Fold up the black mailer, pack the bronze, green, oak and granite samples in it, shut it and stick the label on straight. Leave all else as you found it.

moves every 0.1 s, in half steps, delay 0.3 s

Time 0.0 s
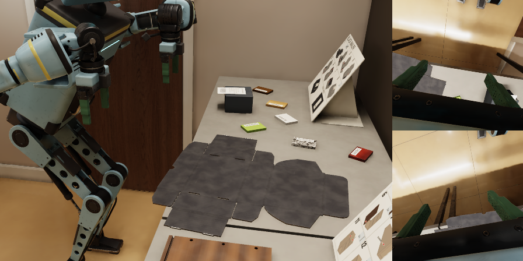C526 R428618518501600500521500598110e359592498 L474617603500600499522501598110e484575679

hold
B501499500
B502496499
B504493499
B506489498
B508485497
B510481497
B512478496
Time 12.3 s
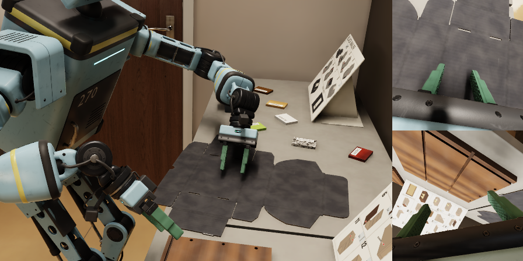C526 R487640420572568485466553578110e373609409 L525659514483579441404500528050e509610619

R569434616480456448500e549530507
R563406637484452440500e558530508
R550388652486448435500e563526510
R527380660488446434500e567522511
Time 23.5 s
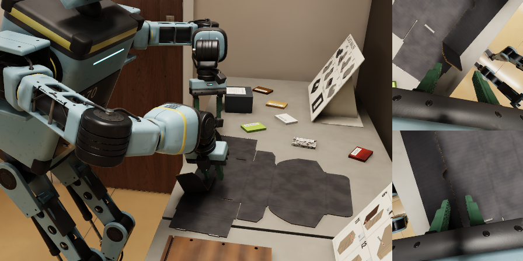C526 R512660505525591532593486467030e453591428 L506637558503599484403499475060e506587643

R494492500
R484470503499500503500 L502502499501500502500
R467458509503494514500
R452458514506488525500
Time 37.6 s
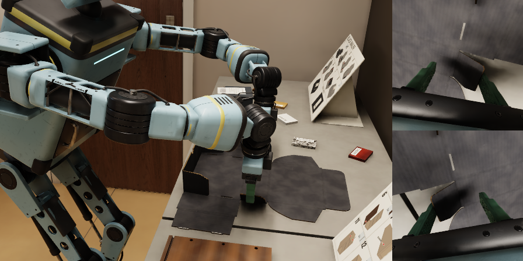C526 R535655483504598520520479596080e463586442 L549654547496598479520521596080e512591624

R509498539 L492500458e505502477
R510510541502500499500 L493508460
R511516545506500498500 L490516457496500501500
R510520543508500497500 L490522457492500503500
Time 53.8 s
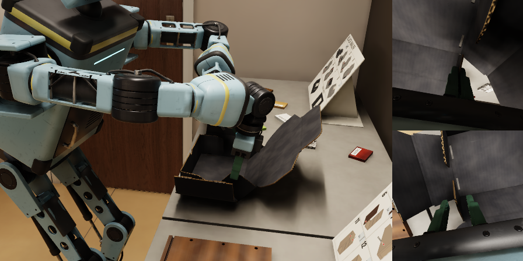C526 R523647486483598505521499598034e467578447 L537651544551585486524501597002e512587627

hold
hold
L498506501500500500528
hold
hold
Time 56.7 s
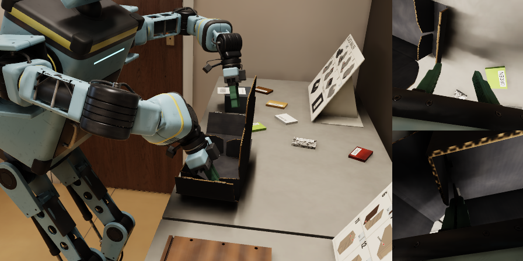C526 R515658488549587490520500598002e456578431 L532635582513592462521535592060e485581669

L494560483445498512504
L493536460458498508500
L490512440472498503500
L485504431480500503500
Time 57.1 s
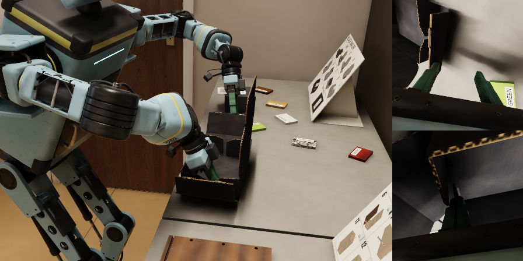C526 R515658488549586490521500598002e456578431 L531645581507581441518557580068e480585672

L484508436482500504491
L484504429484500503500e529518473
L483498425487500505500e535512467
L486490441494500502500
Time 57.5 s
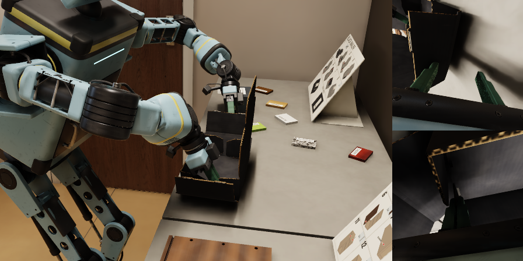C526 R515658488549587490520500598002e456578431 L529650570504564423515576564072e483590670

L492486465502500499500
L495482474506500498500
L495484474509500497500
L494488470514500497500
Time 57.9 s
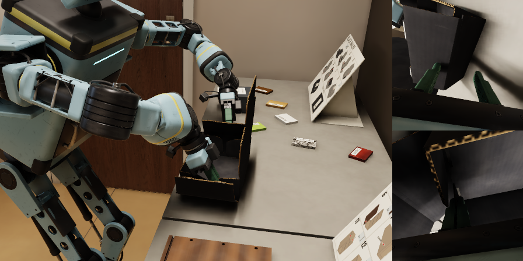C526 R515658488549586490520500598002e456578431 L526649555503557418513582556063e489592664

L493492467516500497497
L493496468518500496500
L494502470521500495500
L497510478537500492500
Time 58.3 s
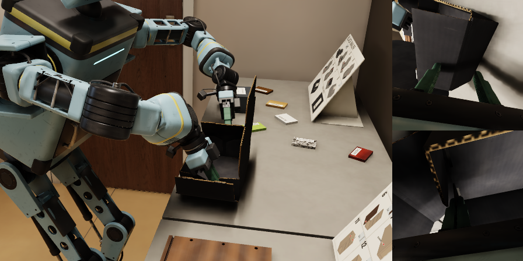C526 R515658488549587490520500598002e456578431 L524646549504562422514577562063e493589660

L498516488555500488494e550462428
R499506498 L500520494562498483500e552458411
L501524497561496479495e548464399
L503526501557496470500e541474397
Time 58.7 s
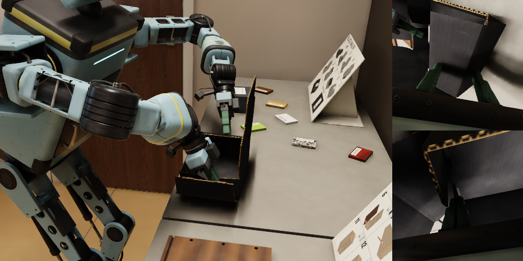C526 R515658488549587490521500598002e456579431 L523646544506575435517564575060e501584651

L503528503551496464500e534482394
L502532506535496461500
L502536506518496460503
L501534508502498463500
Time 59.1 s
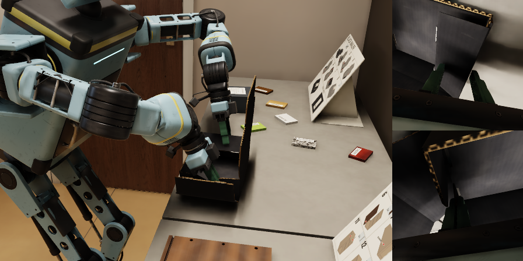C526 R515658488549586490520500598002e456578431 L523650543522594473522522595049e511577631

L501530508496500470500
L500532506496502482500
L501532502
L499528503
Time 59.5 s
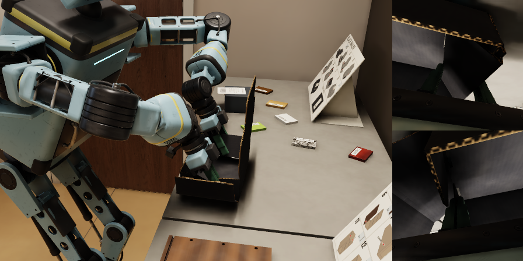C526 R515658488549586490520500598002e456579431 L523657544549586489521500598052e514579618

L499530503
L501530502
L501526504499498496488
L505522509
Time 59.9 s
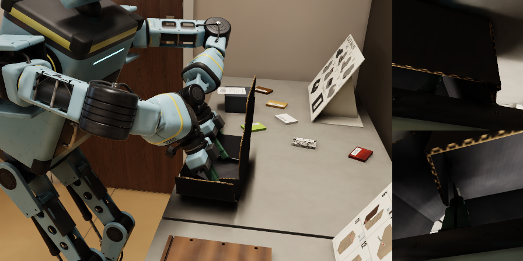C526 R515658488549586490520500598002e456579431 L523661544555582487522500597052e514583618

L505518513500498494480
L506514519
L507512521497500492490
L509510520497500492490
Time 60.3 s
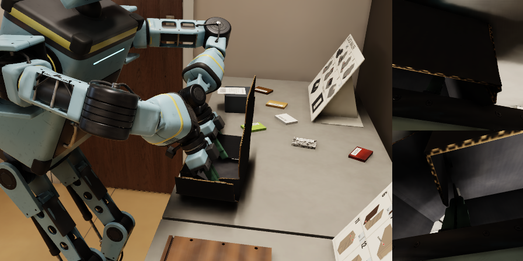C526 R515658488550586490520500598002e456579431 L523661544553584487522500597041e515583618

L508512518499502492490
L507512515499502492490
L506512511498500494491
L504512507498500494493
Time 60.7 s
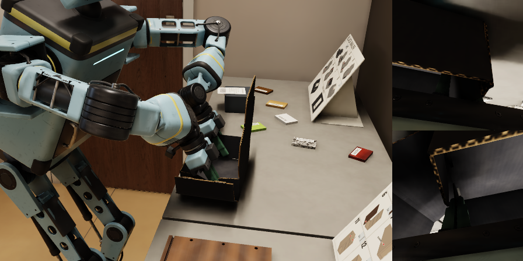C526 R515658488550586490520500598002e456579431 L523661546553584488521500598022e514582619

hold
hold
L505512503501500496496
hold
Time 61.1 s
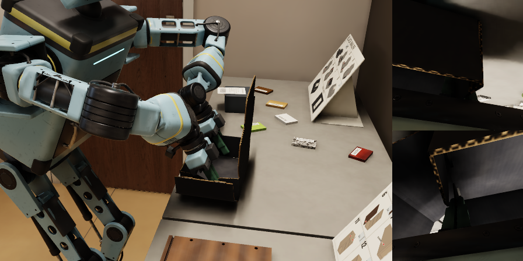C526 R515658488549586490520500598002e456579431 L523661547554583487521501598010e514582621

hold
hold
hold
hold
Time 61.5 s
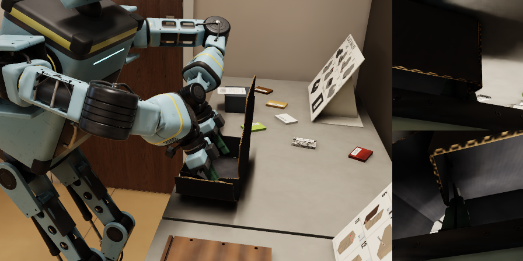C526 R515658488549586490520500598002e456579431 L523661548555583488522500598008e514582621

L505516502
L505520502
L505526503
L503530503
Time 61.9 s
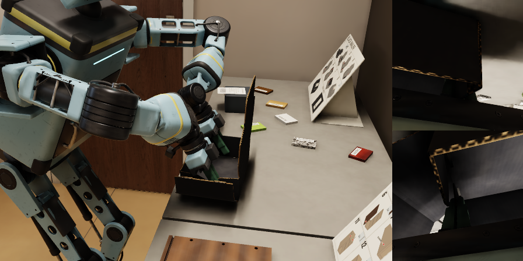C526 R515658488549586490520500598002e456579431 L523661548555583488522500598008e514582621

L503532503
L503532503501500496514
L504534507507500496500
L505534509513500494518
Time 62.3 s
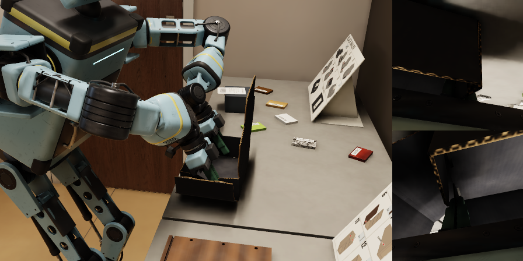C526 R514658488550586490520500598002e456579431 L523661548555583487522501598008e514583621

L508528512516500490500
L509528514518500490503
L509528514518500490500
L509528514515500489500e503512472
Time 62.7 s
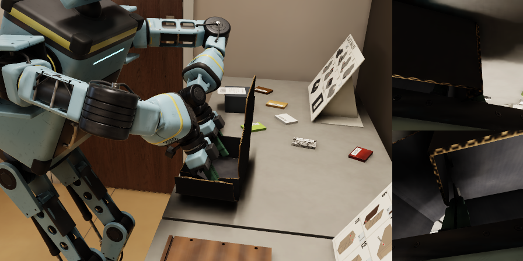C526 R515658488549586490520500598002e456579431 L523662548554583491522496598028e514583619

Le502510476
hold
hold
L507528508
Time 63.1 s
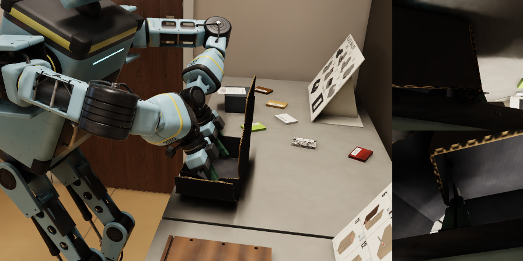C526 R515658488549586490520500598002e456579431 L524662550556583500522486596031e515581615

L506526504494498494500
L506522498484498497500
L504512494480498496500
L504502494482500496500
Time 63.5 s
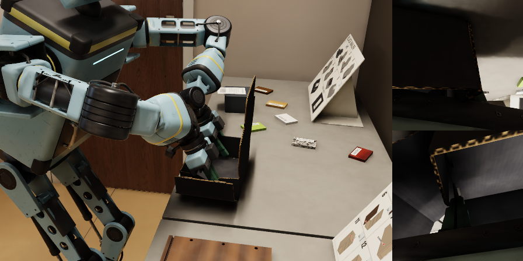C526 R514658488549586490520500598002e456579431 L524662549556583499523486596031e515581614

L505502496488500496500
hold
hold
hold
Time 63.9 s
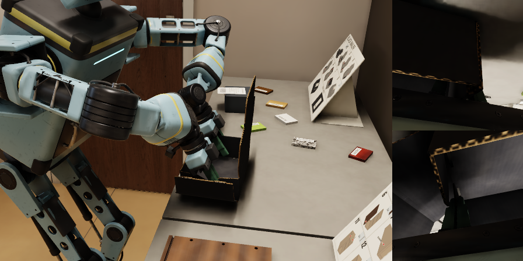C526 R515658488549586490520500598002e456579431 L523661548554583488522499598031e514582620

L503514501499500498495
L503520501499500498487
L503522503
L504524505502500499495
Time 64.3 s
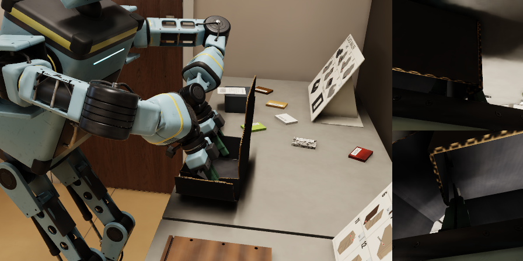C526 R515658488549587490520500598002e456578431 L524661548555582487522501598029e514582621

hold
L504524507503498497493
L504526507
hold
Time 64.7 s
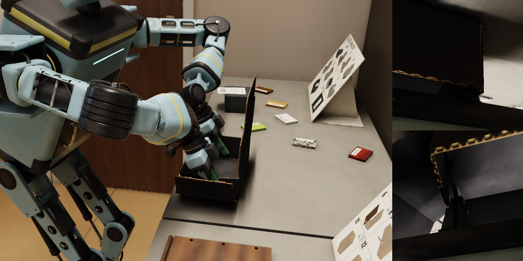C526 R515658488549587490520500598002e456578431 L523661547555583485523502597015e514582621

L504528505
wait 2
L503530503503500497504
L503530503
L503530503
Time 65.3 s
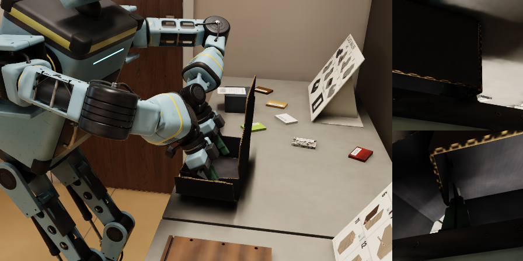C526 R514658488549587490520500598002e456579431 L524661547555583486522501597009e514582621

hold
hold
hold
L506528504
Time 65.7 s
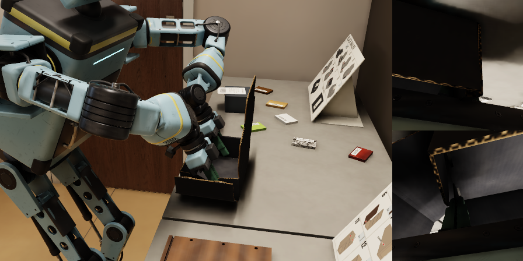C526 R514658488549586490520500598002e456579431 L523662547554583487522501597013e514583621

L506528506504498492511
L508528510511498490500
L509528514519500487518
L510528516523500486500
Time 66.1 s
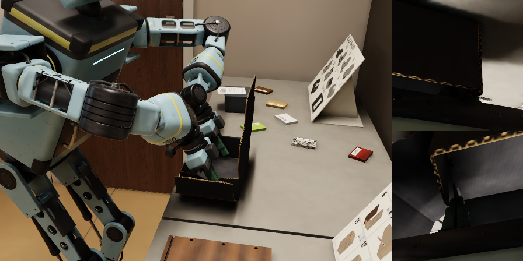C526 R514658488549586490520500598002e456579431 L523662547553584487522501597013e514582621

L510526516517500488500
L508528510509500490500
L506524504499500492500
L506520498488500496500
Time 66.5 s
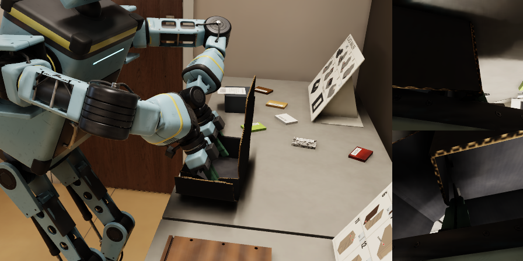C526 R514658488549586490520500598002e456579431 L524662549556583498522487597031e515581615

L504508494482498498500
L504494494480498496500
L504488494484500495500
L502490495
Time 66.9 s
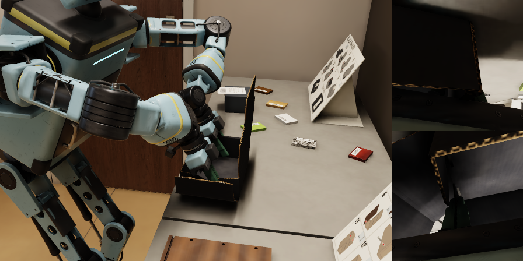C526 R514658488549586490520500598002e456579431 L523662549555584494522492597031e515582617

hold
hold
hold
hold
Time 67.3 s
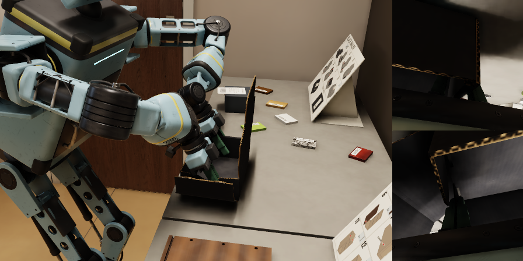C526 R515658488549587490520500598002e456579431 L524660548556582487522500598031e514582621

hold
L500504500
hold
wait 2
R501506497501500502528 L500500500
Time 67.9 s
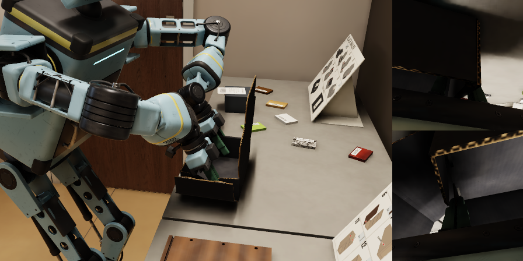C526 R515658488549587490520500598002e456578431 L524660548556582487522500598031e514582621

R497500499501500502529 L500498500
R480466503 L500498500
R465422508500502506523 L498498501500500500477
R465402508503502514500e485430494 L498500501
R473404503506502523509
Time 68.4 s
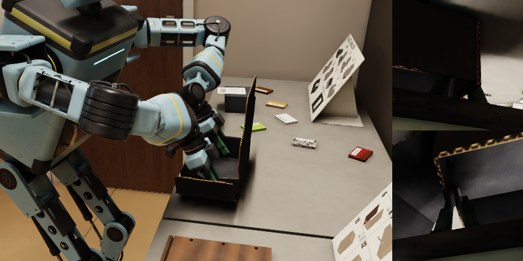C526 R514657488548587490520500598026e456579431 L524660548556582487522500598031e514582621

R482420483511502526500
R485440456518500523500 L500502500501500502497
R487478431522498516500
R491508410526500508503
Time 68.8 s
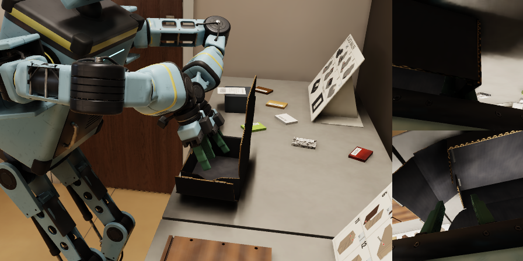C526 R507637489538592493521499598051e452566428 L524660548556582487522500598010e514582621

R491522404527500504500e411536437 L500502500
R492522401528498501500e407534445
R492522403528498501500
R491522410524500502500
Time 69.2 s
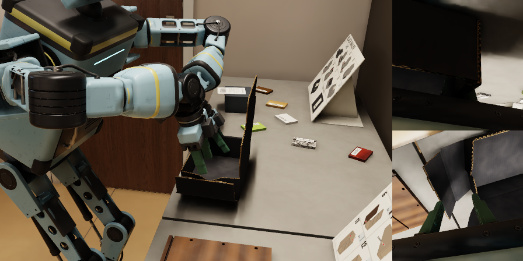C526 R504633473529595509521484596054e437566416 L524660548556582487522500598009e514582622

R495512442515500499500
R500504481504500499503
R502500499500500500500
hold
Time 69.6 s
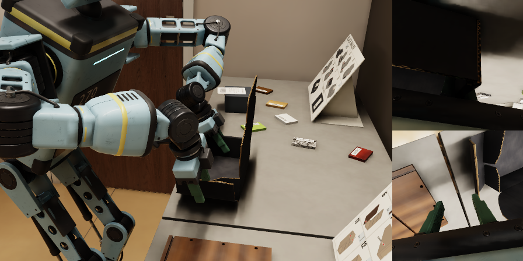C526 R502638453528592527521466592054e419574406 L524660548556582487522500598009e514582621

hold
hold
R504528511521498495503
R505554520542498492508
R505564520551500489500
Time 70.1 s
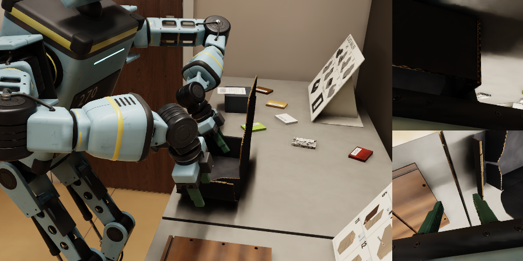C526 R502638452528592528521465592057e417575405 L524660548556582487522500598009e514582621

R508554523551502487507
R510530543539502491500e499544504
R516508564529500492500e515528507
R518500570523500494500e522524509
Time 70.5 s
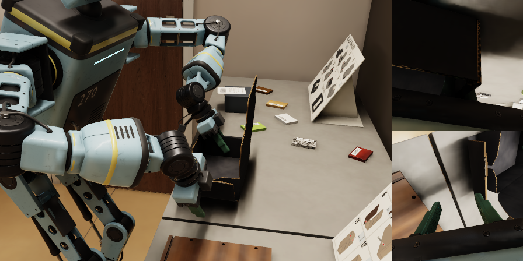C526 R503647455532580551517443580065e415584405 L524660548556582487522500598009e514582622

R514508565520500495491
R516502571516500497500
R516496577512500498500e527528516
R512488559
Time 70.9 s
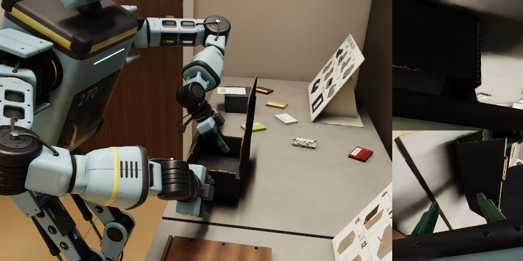C526 R506651467536564568514424564072e417592406 L524660548556582487522500598009e514582621

R505486534498500501500
R506482525494500500500
R506484525490500501500
R508488529486500503500
